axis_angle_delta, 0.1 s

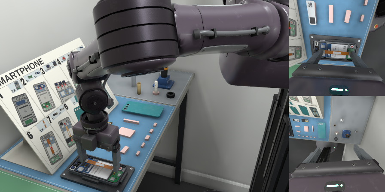R 364 -276 379, 0 0 -100, 0 -100 0, 110. L 448 222 44, 0 0 -100, -98 20 0, 92. Base. Camera 234 730 548, 15 -86 -48, -99 -17 -1

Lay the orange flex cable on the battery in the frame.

right position: 0.0 -0.1 0.0; rotation: 0.11 0.99 -0.06 0.1
left position: 0.1 0.3 -0.2; rotation: 0.97 0.03 0.25 0.2; gripper: 8.9
base: 0.0 0.0 0.0
